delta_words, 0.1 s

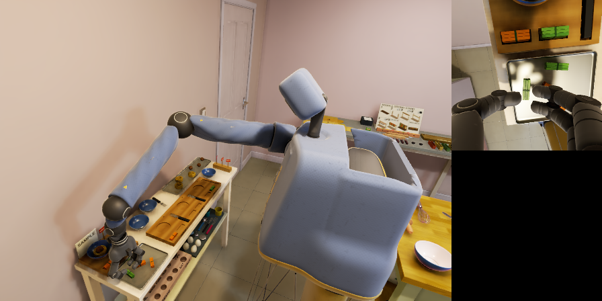R -371 951 702, 4 100 4, 54 -6 84, 16, tips 0 -20 159, 15 18 160, -15 18 161. Base. Camera 994, 2 46 89, 100 -5 0

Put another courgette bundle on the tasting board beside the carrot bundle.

R down 12 away 2 close 1t500500500i500500500m500500500 B500500500
